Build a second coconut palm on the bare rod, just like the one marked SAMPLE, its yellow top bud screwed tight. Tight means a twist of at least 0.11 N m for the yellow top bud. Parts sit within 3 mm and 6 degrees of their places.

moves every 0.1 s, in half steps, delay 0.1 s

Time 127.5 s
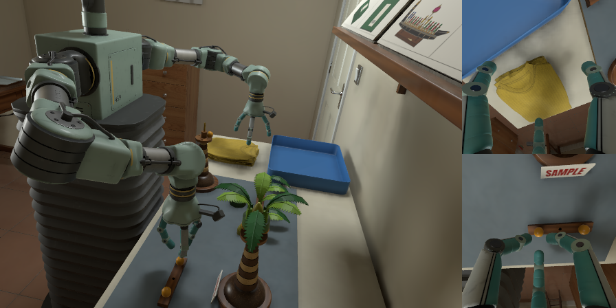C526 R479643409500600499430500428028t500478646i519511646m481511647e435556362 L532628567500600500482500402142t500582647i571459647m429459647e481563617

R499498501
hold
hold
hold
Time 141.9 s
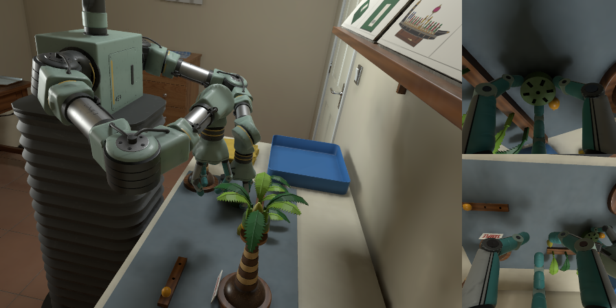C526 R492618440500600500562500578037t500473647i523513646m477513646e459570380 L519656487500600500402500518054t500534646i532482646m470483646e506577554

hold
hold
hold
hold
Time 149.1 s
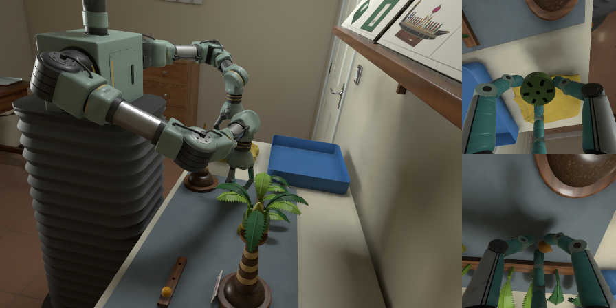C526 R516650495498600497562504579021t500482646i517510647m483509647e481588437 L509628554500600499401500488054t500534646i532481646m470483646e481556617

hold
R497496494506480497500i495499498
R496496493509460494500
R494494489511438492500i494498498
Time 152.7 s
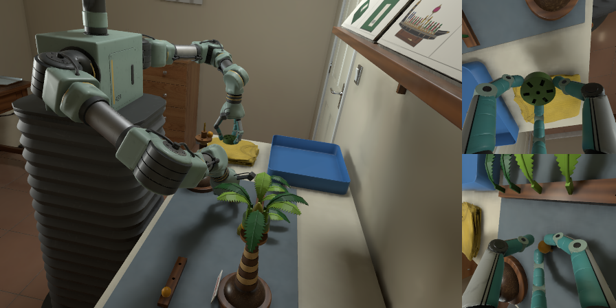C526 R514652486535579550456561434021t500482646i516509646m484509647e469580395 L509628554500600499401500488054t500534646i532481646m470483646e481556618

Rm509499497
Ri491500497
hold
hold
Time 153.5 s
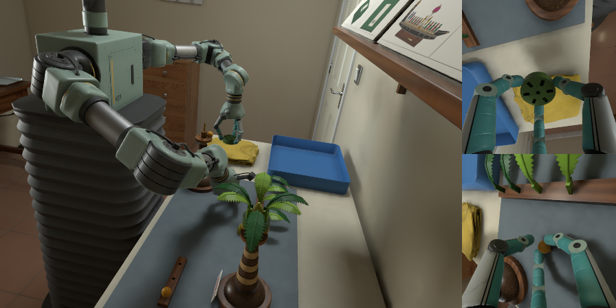C526 R514652486536579550456561435021t500482646i516509647m483509647e469580396 L509628554500600499401500488054t500534646i532481646m470483646e481556618

R499508496501502501500 Li495504499m505502499
hold
Rt500495501i494501497m507501497
R497498500t500488500i502505497m499505497
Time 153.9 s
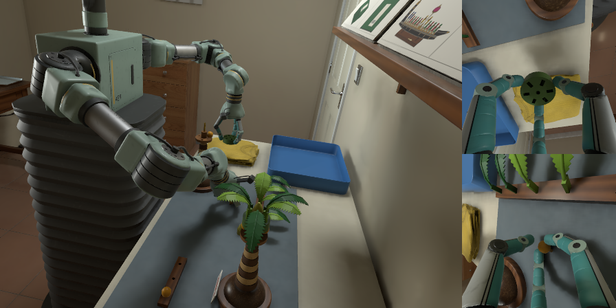C526 R514654486536579550455562436021t500482646i516509647m483509647e468582395 L509628554500600499401500488054t500534646i532482646m470483646e481556618

Ri504506497m497506497
Ri505506498m496506498
Rt500498500i505504499m495504499
Ri506501502m494501502
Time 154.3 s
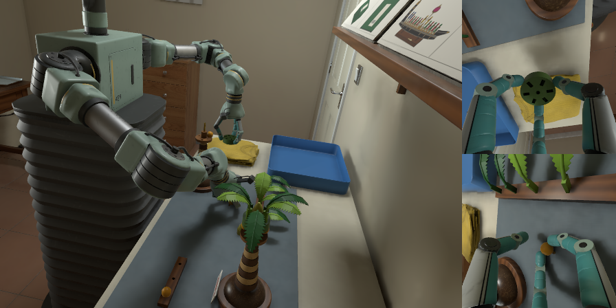C526 R514654486536579550454562436035t500471646i519515644m481515644e468582396 L509628554500600499401500488054t500534646i532482646m470483646e481556618

Ri504499502m495499502
Ri503498502
R496496499
R493486493
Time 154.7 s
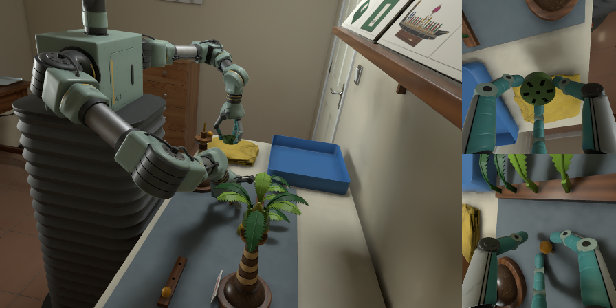C526 R514654486536579550454562436043t500471646i525515646m475515646e468582396 L509628554500600499401500488054t500534646i532482646m470483646e481556618

R489474486
R486462480
R483456480
R483446480e495458474
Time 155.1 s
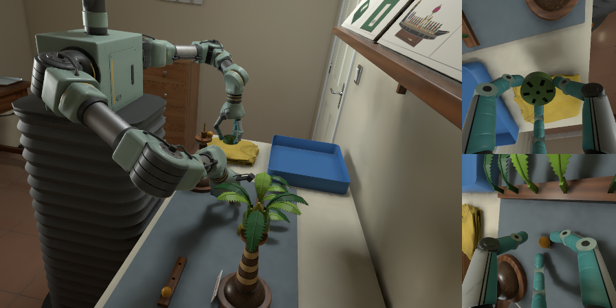C526 R513651484536579550454562436043t500471646i525515646m475515646e467580393 L509628554500600499401500488054t500534646i532482646m470483646e481556618

R485442481e497452477
R487448484
R490462490
R492478494
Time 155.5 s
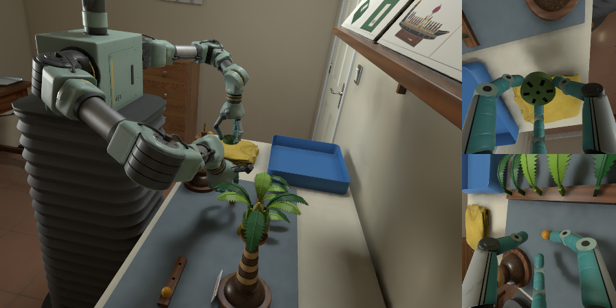C526 R511642481536579550455562436043t500471646i525515646m475515646e466573389 L509628554500600499401500488054t500534646i532482646m470483646e481557618

hold
hold
hold
hold
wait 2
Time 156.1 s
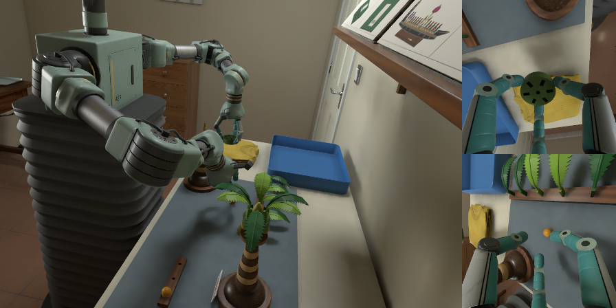C526 R510639480536579550454562436043t500471646i525515646m475515646e466571388 L509628554500600499401500488054t500534646i532482646m470483646e481557618

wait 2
R503498506490500507500t500501500i499500500
R508498511480502514500t500504499i495497499m505497499
R515498521466502525500t500503500i498499500m502498500 Li494502499
R517500526454502533500i498499499m502498499
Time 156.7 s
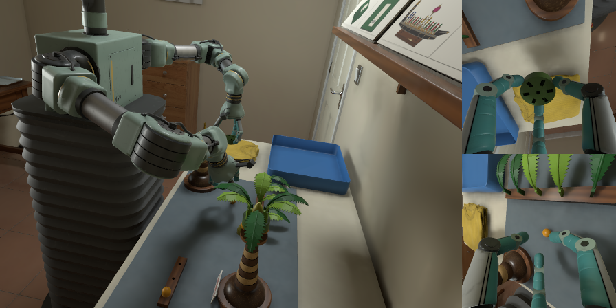C526 R511640481532584544451555432038t500473646i523513646m477514646e469568391 L509627554500600499401500488054t500534646i532482646m470483646e481557618

R518500530447500538500t500504499i496498499m504497499
R518500530446500539500t500501500i499499500m501499500
R515500527451502533500t500503499i496497499m504498499
R512500521460502528500t500498501i502501501m498502501
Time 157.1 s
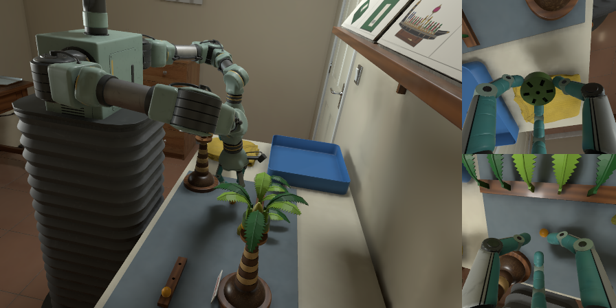C526 R514641486511598515442519421032t500476646i521512645m479512645e482556413 L509628554500600499401500488054t500534646i532481646m470483646e481557618

R507512516470502521500
R506526509480500514500
R500536503
R499534499
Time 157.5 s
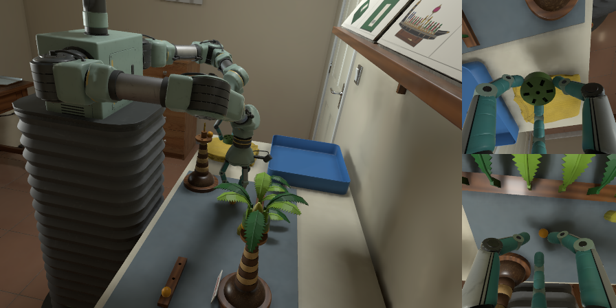C526 R516644488499600498441497419036t500474647i522513646m478513646e487553432 L509628554500600499401500488054t500534646i532481646m470483646e481556617

R496522499
hold
hold
R497498497500500500500
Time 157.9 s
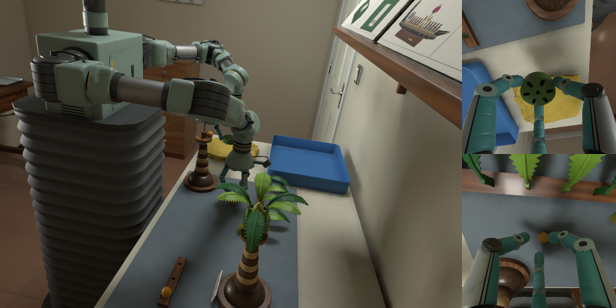C526 R516648488498600497441497419036t500474647i522513646m478513646e488556434 L509628554500600499401500488054t500534646i532481646m470483646e481556617

hold
hold
hold
R496512499 Lt500497499i494504498
R496528499
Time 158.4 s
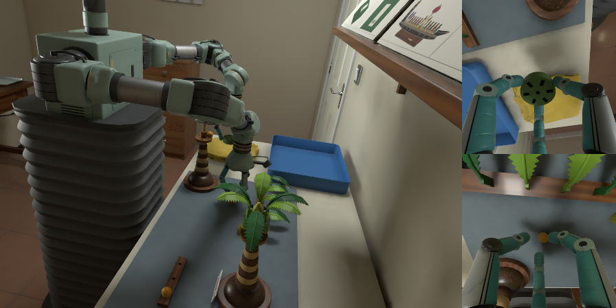C526 R516648488498600497441496419036t500474647i522513646m478513646e488557434 L509628554500600499401500488054t500534646i532481646m470483646e481557617

R496534499
R499530499
R499522499500500500500
R497518497
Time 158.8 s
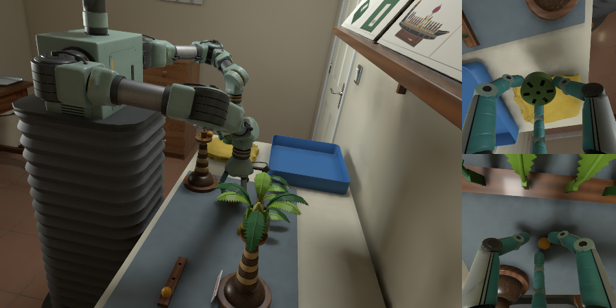C526 R516654488498600497441496419036t500474647i522513646m478513646e488560435 L509628554500600499401500488054t500534646i531482646m470483646e481557617

hold
R497502497t500504500i497498500m502498500
Rt500505500i496498500m503498500
Rt500505500
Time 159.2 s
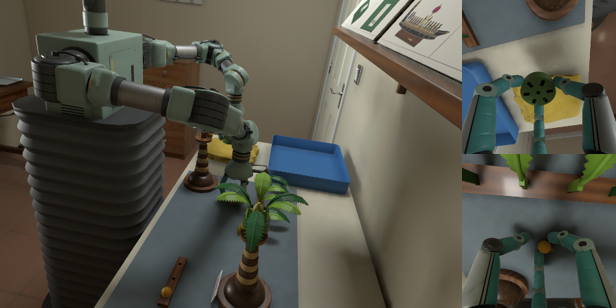C526 R516656488498600497441496419033t500476647i521512646m478513646e487562435 L509628554500600499401500488054t500534646i531482646m470483646e481557617

Rt500505500i496498500m503498500
Ri496498500m503498500
Rm503498500
Rt500501499i499499499m501499499
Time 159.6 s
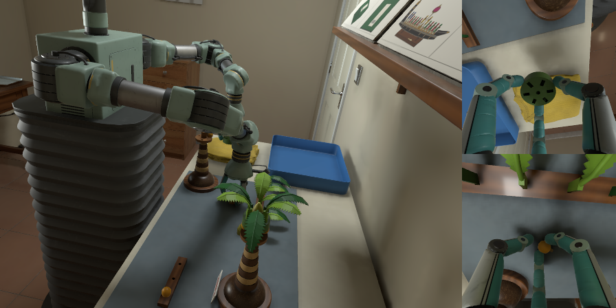C526 R516656488498600497441496419024t500482647i517510646m481510646e487562435 L509628554500600499401500488054t500534646i531482646m470483646e481557617

Rt500504498i496498498m504498498 Li495503499
hold
Ri495498498m505498498
hold
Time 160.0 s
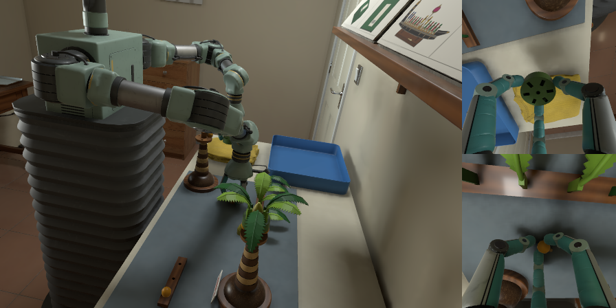C526 R516656488498600497441496419020t500485645i516509646m482509646e487562435 L509628554500600499401500488054t500534646i532482646m470483646e481557617

Rm504499499
Rm504499499
hold
hold
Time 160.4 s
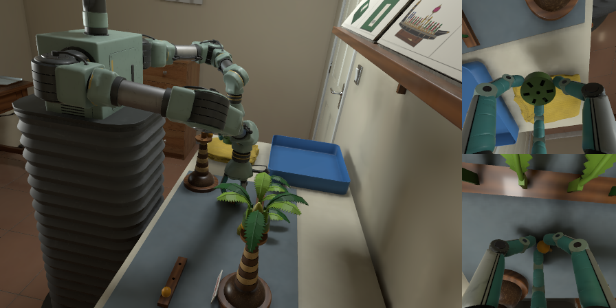C526 R516656488498600497441496419019t500485645i516508646m482509646e487562435 L509628554500600499401500488054t500534646i532482646m470483646e481557617

hold
R497492500
R497484500
R497480500
R497478497
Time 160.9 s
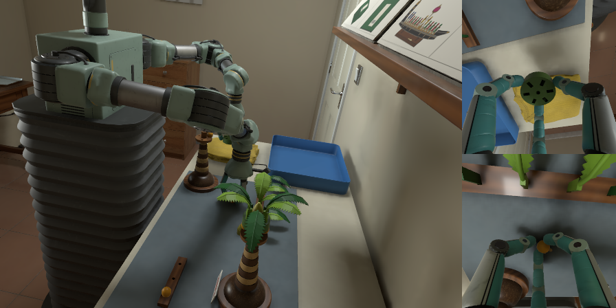C526 R516655488498600497441496419019t500486645i516508646m482509646e487562435 L509628554500600499401500488054t500534646i532482646m470483646e481557617

R497478497
R497478497
R496480499
R499482499
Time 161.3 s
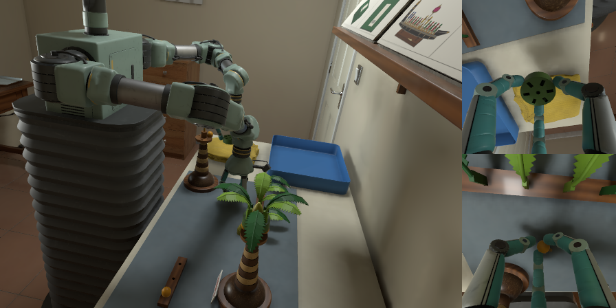C526 R516651488498600497441496419019t500486645i516508646m482509646e488559434 L509628554500600499401500488054t500534646i532482646m470483646e481557617

hold
R499492499
hold
hold
hold
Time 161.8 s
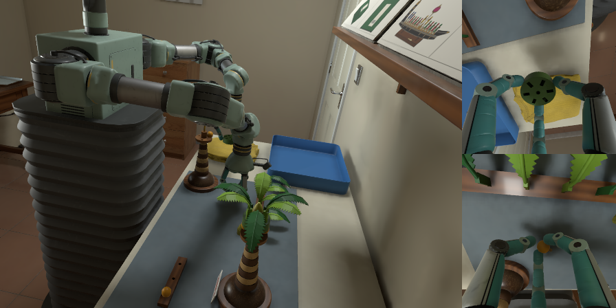C526 R516650488498600497441496419019t500486645i516508646m482509646e488558434 L509628554500600499401500488054t500534646i532482646m470483646e481557617

R487486498511496497500
R479474498524494496500
R470460498535490493500
R466454500543488492500
R463452502547486491500
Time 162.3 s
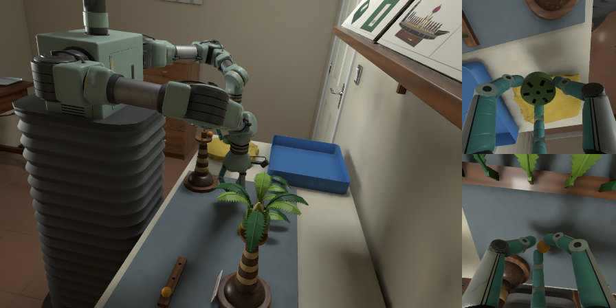C526 R513646488500600508443507418019t500486645i516508646m482509646e486557425 L509628554500600499401500488054t500534646i532482646m470483646e481557617

R463452502548486489500
R463452502548486489500
R466454502547486488500 Lt500497500m506503498
R466456502547488488500
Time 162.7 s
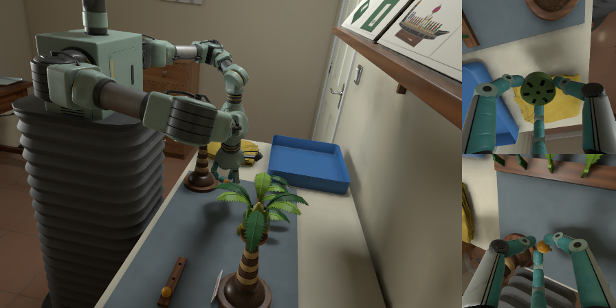C526 R507638489504593536452534419019t500486645i516508646m482509646e479560407 L509627554500600499401500488054t500534646i532482646m470483646e481557618

R466456502545488486500
R465456501547490485500e443540427
R466458502547490485500
R466460502547490485500
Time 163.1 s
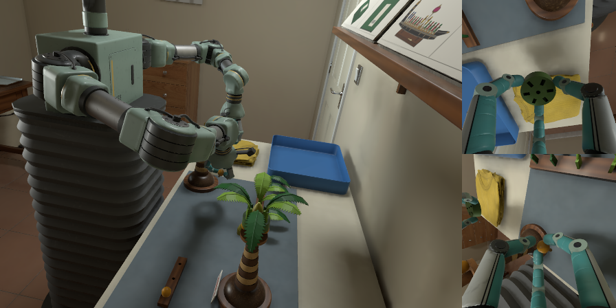C526 R502630491508579561462559429019t500486645i516508646m482509646e470567392 L509628554500600499401500488054t500535647i532482646m470483646e481557618

R467460504547490482500
R467460504547490482500
R465458504546492481500
R465456504546494481500
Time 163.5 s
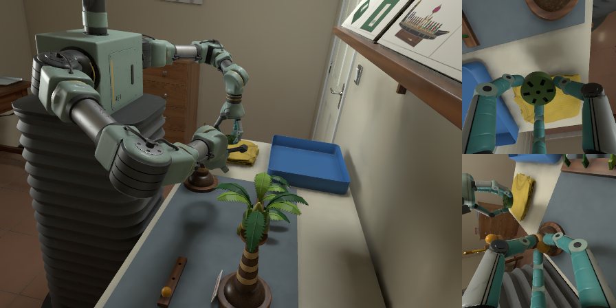C526 R497622492510558581472580447019t500486645i516508646m482509646e459576382 L509628554500600499401500488054t500535647i532482646m470483646e481556618

R462452507547494479500
R460450508547496479500
R457446508547496479500
R456446509546498481500
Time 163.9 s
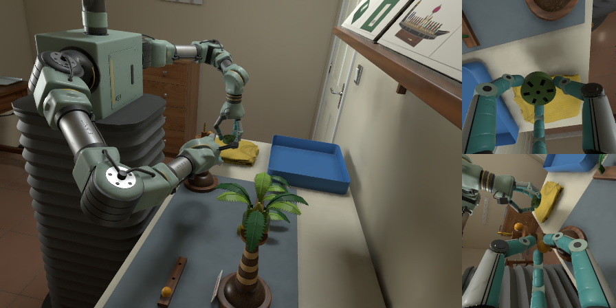C526 R491614493512531594485594470019t500486645i516508646m482509646e448588378 L509628554500600499401500488054t500535647i532482646m470483646e481556618

R459448512541498482500
R469462522533498485500 Lt500496499m504502499
R480476537523498489500
R491492542514500495500
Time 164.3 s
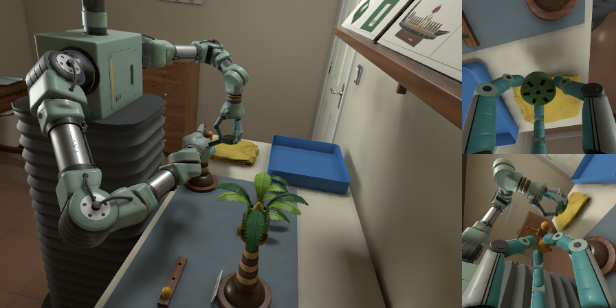C526 R484605495513506599496600494019t500486645i516508646m482509646e436603379 L509627554500600499401500488054t500535647i532482646m470483646e481556618

R498500544
R501506538
R501504533
R500502520
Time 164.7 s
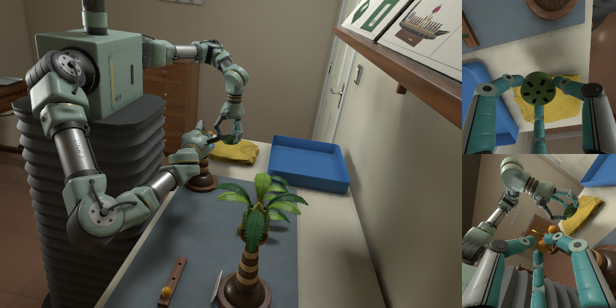C526 R483604503513500599498600501019t500486645i516508646m482509646e438609385 L509628554500600499401500488054t500534647i532482646m470483646e481556617

hold
hold
hold
hold
R497498503
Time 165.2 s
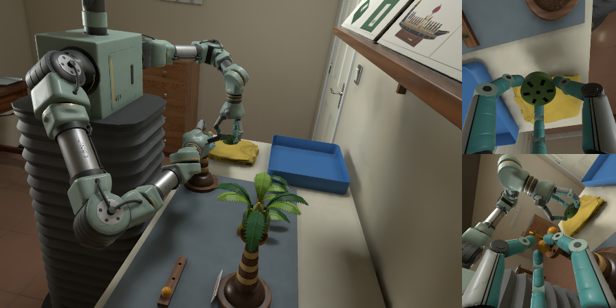C526 R484605506513500599498600501019t500486645i516508646m482509646e440609387 L509628554500600499401500488054t500534647i532482646m470483646e481556617

R497500506
R497502506
R497504506
R497504503
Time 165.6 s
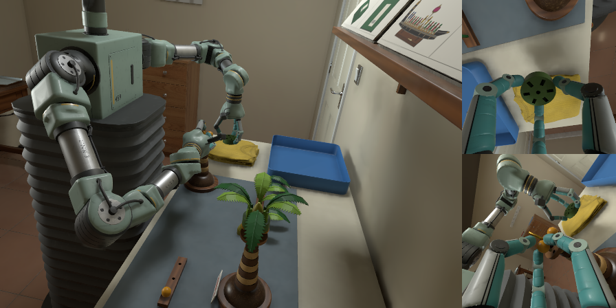C526 R484605506513500599498600501019t500486645i516508646m482509646e440609387 L509628554500600499401500488054t500534647i532482646m470483646e481556617

R497504500
R496504499
hold
R497502500
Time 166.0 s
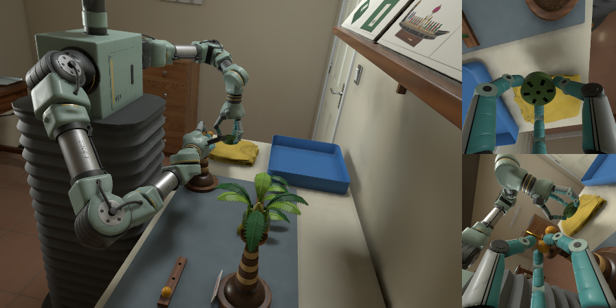C526 R484607507513500599498600501019t500486645i516508646m482509646e440610388 L509628554500600499401500488054t500534647i532482646m470483646e481556617

hold
R499500499
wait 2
R497500500
R497502500
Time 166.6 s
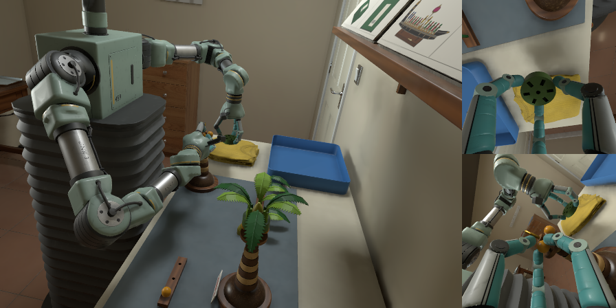C526 R484607507513500599498600501019t500486645i516508646m482509646e440611388 L509628554500600499401500488054t500534647i532482646m470483646e481556617

R497502500
R497502500
Rt500497500i498501499m502500499
Rt500492501i503503500m498503500
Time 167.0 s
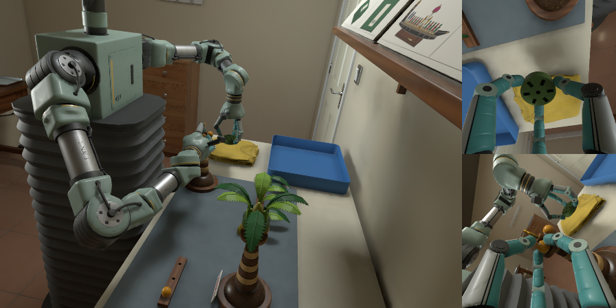C526 R484608507513500599498600501019t500486645i516508646m482509646e439612388 L509628554500600499401500488054t500534647i532482646m470483646e481556617

Rt500489502i506505501m496504501
Ri506505501m495504501
Ri504503501
Rm498501500
